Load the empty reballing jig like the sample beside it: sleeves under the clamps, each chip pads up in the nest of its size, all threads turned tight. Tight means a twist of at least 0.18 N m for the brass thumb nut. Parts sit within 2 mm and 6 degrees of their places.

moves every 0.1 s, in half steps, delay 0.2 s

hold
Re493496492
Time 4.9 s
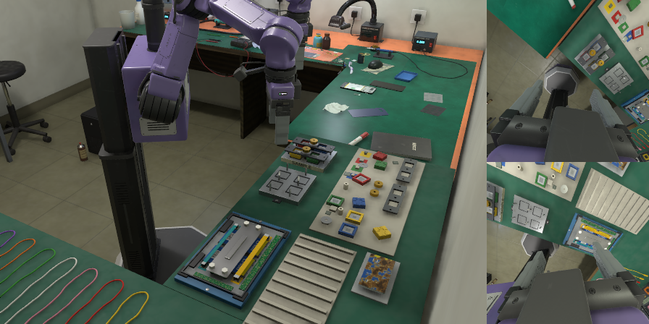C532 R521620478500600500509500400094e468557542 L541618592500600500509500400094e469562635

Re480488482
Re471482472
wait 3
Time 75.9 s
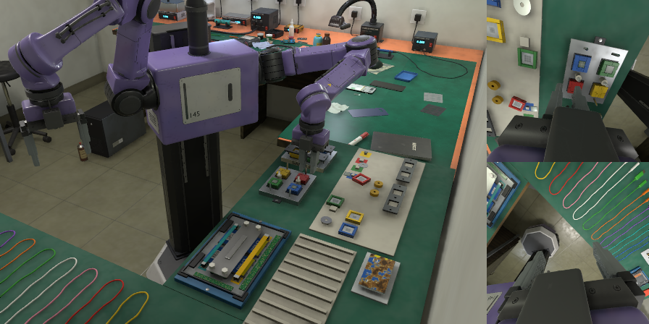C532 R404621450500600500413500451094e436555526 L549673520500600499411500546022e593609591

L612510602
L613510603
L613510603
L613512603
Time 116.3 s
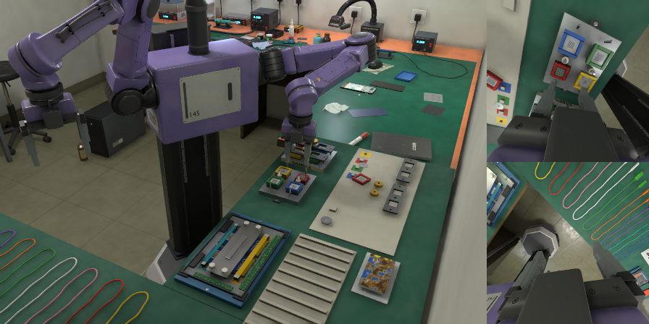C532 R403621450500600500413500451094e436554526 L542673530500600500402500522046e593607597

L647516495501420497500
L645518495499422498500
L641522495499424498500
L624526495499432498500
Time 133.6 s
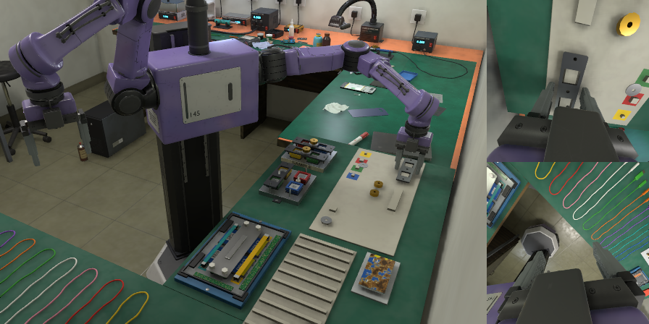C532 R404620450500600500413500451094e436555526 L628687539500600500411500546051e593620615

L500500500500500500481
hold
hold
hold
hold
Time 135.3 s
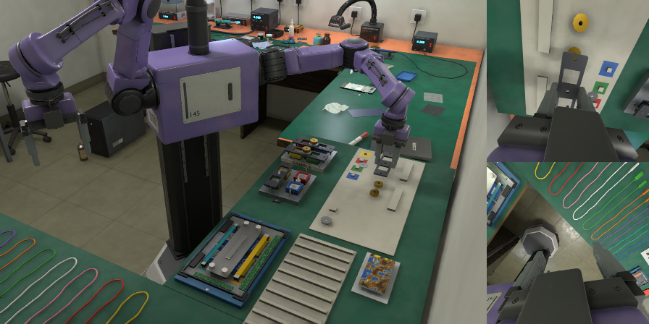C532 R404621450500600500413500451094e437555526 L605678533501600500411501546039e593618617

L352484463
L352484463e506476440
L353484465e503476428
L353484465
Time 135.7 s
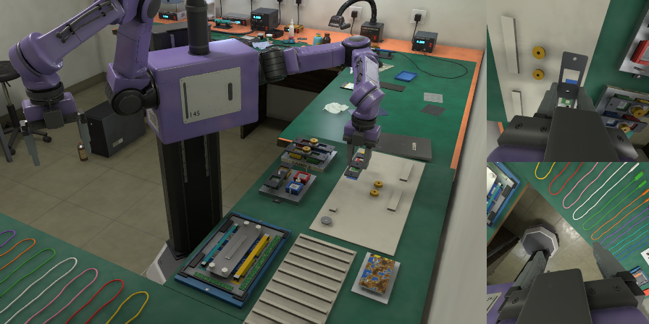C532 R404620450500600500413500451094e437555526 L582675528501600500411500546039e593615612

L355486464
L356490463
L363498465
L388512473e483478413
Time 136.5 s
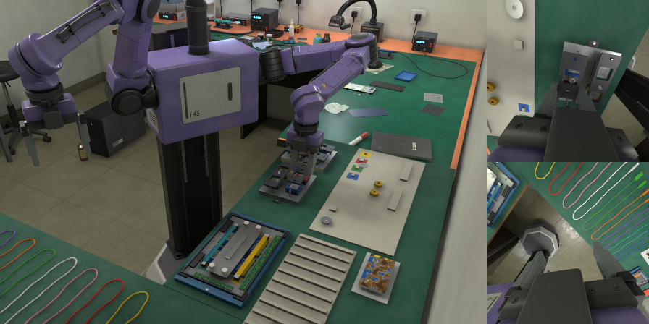C532 R403621450500600500413500451094e437554526 L542674518501600500411500546039e591605585

hold
hold
hold
L500506500
L500512500
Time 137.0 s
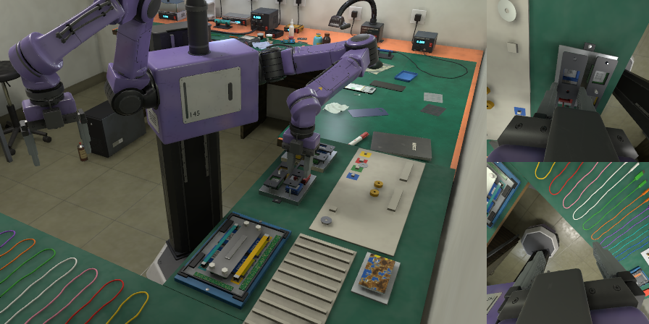C532 R404621450500600500413500451094e437555526 L540676517500600500411500546039e590605583

L500518500
L500522500
L500522500
L500520500
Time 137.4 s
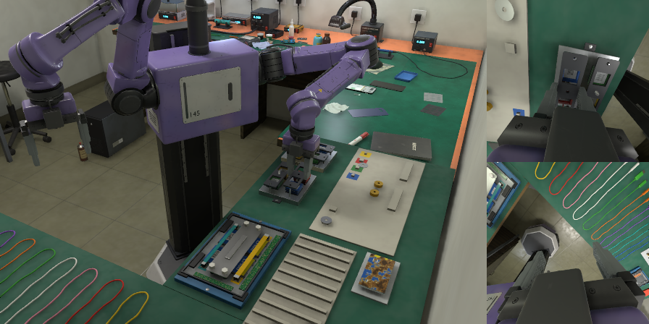C532 R404621450500600500413500451094e437555526 L540678517500600500411500546039e590606582

L500516500
L498512501
hold
hold
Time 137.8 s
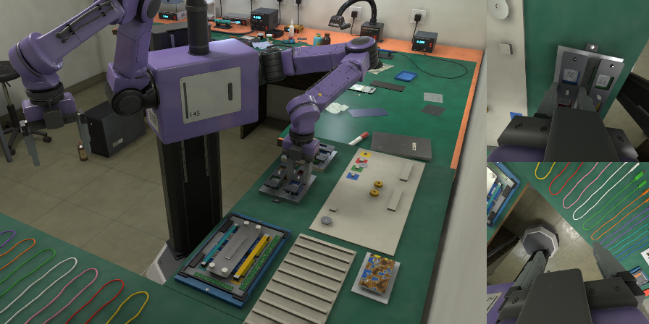C532 R404621450500600500413500451094e437555526 L540681517500600500411500546039e591607582

L500502500
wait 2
L500502500500500500510
L500502500500500500506
hold
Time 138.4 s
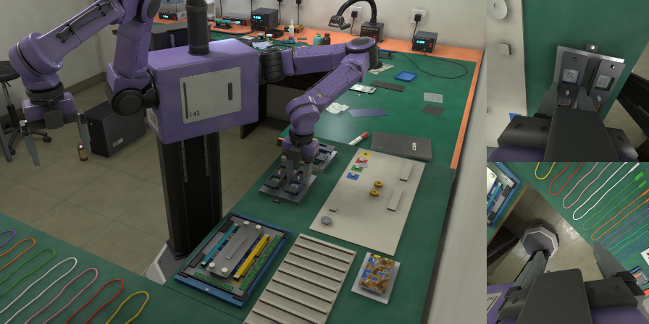C532 R404621450500600500413500451094e437554526 L540681517500600500411500546044e591607581

hold
L500486500
L501464497
L509448479e495482498
L520444450e491484482
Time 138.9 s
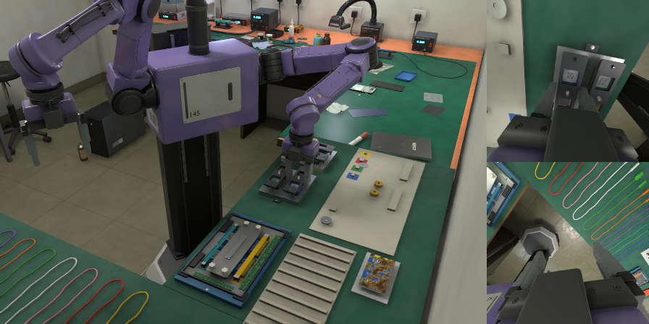C532 R404621450500600500413500451094e437555526 L540681517500600500411500546045e591607581

L532460420500500500495
L539484398
L544506388
L546522383e472518423
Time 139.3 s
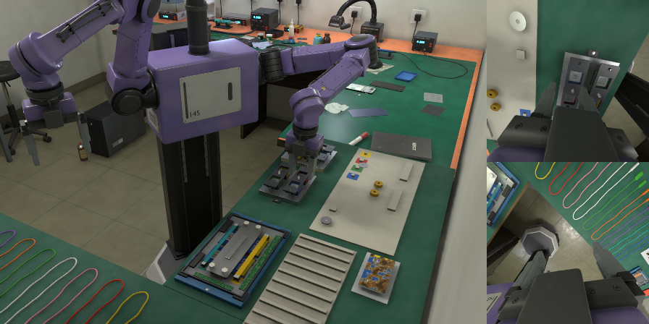C532 R403620450500600500413500451094e437554526 L543673511500600500411500546042e589605579

L545528385e470526424
L543532390e469534426
L539532404e469534435
L531530422
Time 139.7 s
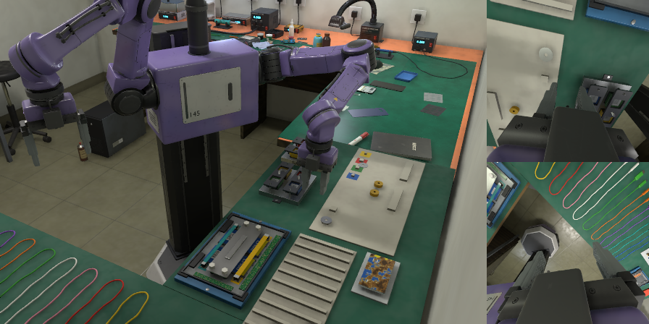C532 R404621450500600500413500451094e437555526 L550675493500600501411499546040e585606568

L523524447
L512514470
hold
hold
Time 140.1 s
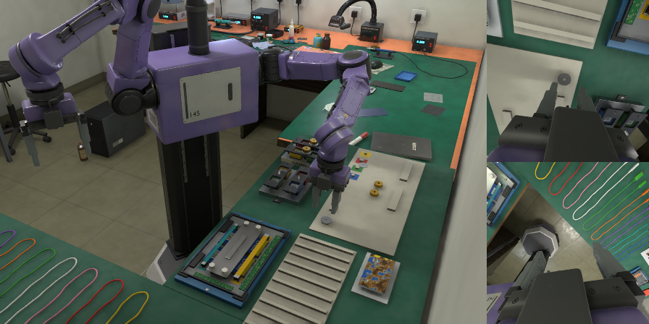C532 R404621450500600500413500451094e437555526 L555680480500600501411499546040e580611558

hold
L500502500
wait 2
L500516500
L499530498
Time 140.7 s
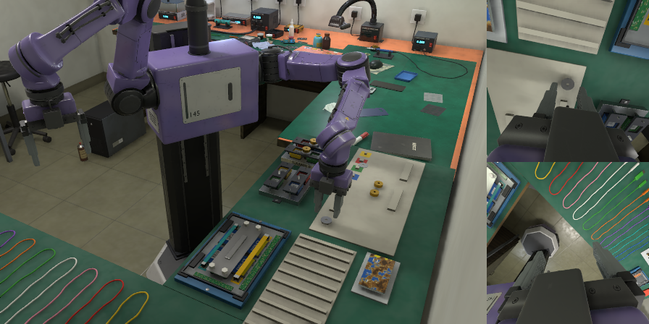C532 R404621450500600500413500451094e437555526 L556681478500600500411500546040e580612557

L499540498
L499536498
L500524500
L500514500
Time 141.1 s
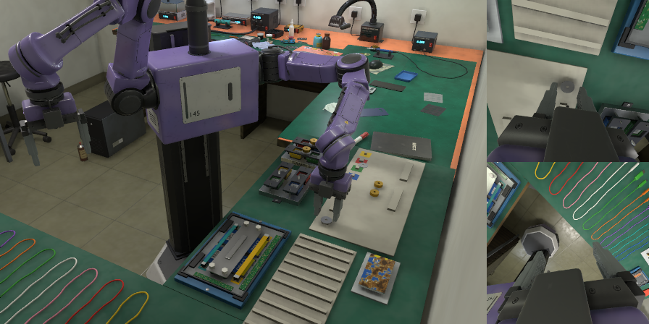C532 R404621450500600500413500451094e437555526 L556684478500600500411500546040e580613557

hold
L500504500
hold
L500500500500500500483
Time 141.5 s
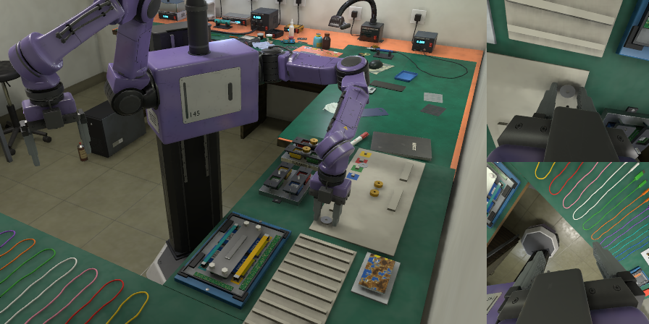C532 R404621450500600500413500451094e437555526 L556688478500600500411500546040e579614556

hold
hold
hold
hold
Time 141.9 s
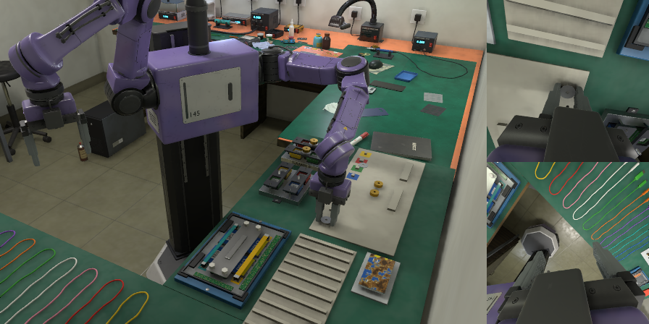C532 R404621450500600500413500451094e437555526 L556688478500600500411500546029e579614556

L500500500500500500493
L500500500500500500504
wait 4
L489480517
L477462536e516482526
L458450566
L442452592
L430460611e529464562
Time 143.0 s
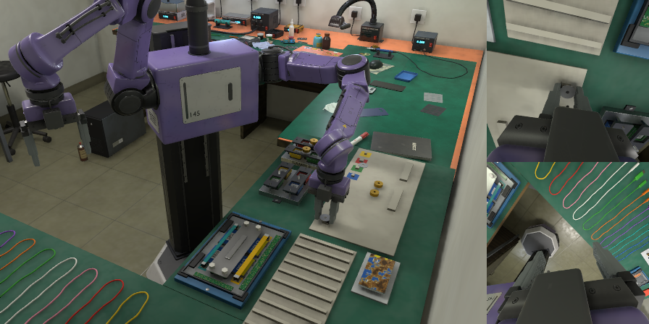C532 R404621450500600500413500451094e437555526 L554686480500600500411500546029e580613558

L425468619e527470562
L422474625
L422476625
L423480622e510472545
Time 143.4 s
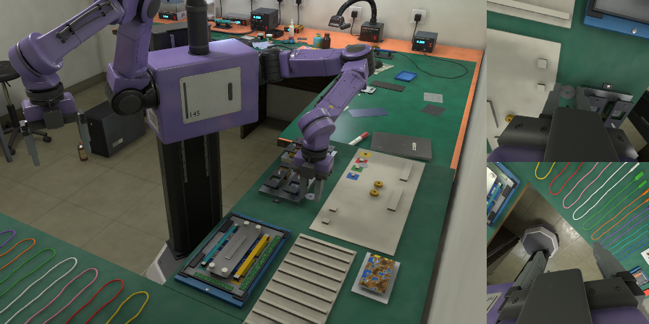C532 R404620450500600500413500451094e436555526 L545679495500600499411501546029e585607567

L426484617e508478540
L437494600e507486530
L452504577e505492519
L469508550e500498506
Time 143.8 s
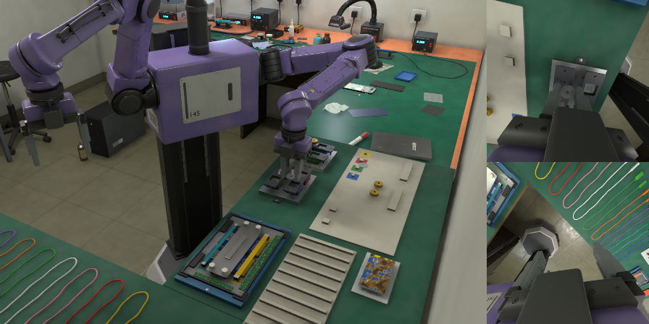C532 R404621450500600500413500451094e436555526 L533675514500600499411501546029e587603575

hold
hold
hold
hold
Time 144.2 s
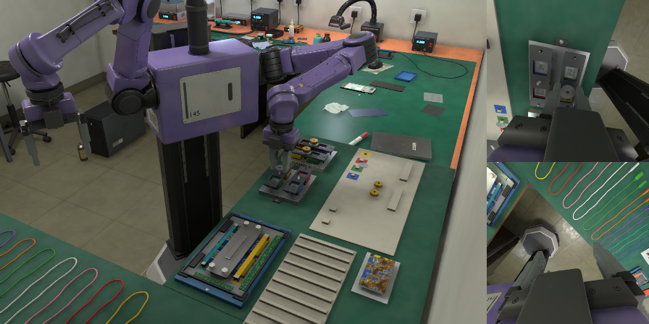C532 R404620450500600500413500451094e436555526 L526676524500600500411500546029e588602578

L500506500
L500512500
L501518502
L501518502
L501518502
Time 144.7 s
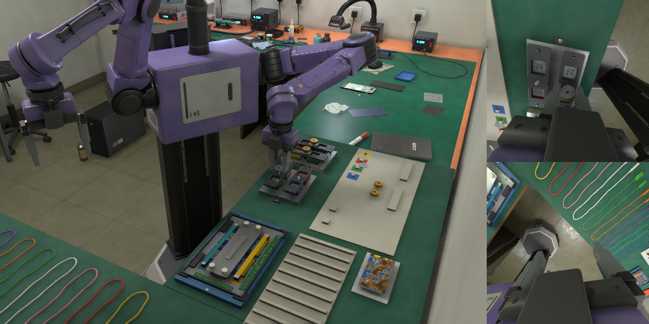C532 R404621450500600500413500451094e437555526 L526677524500600500411500546029e588602577

L500516500
hold
hold
L500502500
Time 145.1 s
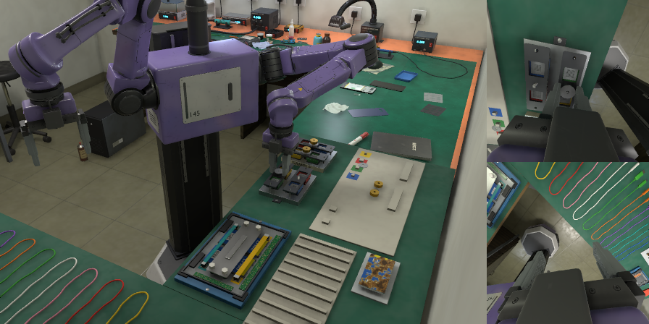C532 R404621450500600500413500451094e437555526 L526679524500600500411500546029e588604577

hold
hold
L500500500500500500510
L500500500500500500507
hold
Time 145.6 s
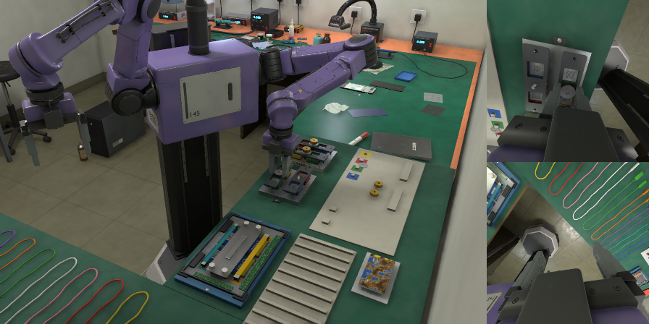C532 R404621450500600500413500451094e437555526 L526680524500600500411500546029e588604577

hold
L503486501
L508458504500498500500
L532440512500494500505e510482550
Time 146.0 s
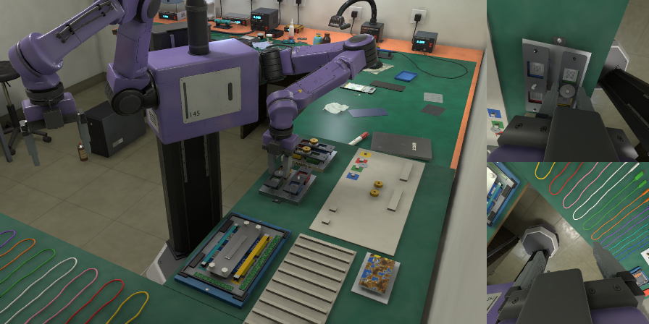C532 R404621450500600500413500451094e437555526 L526680524500600500411500546036e588604577

L567436526500490500500e520494589
L602452539500488500500e528518622
L626478547500488500500e526538640
L638500551502486499500e518554642
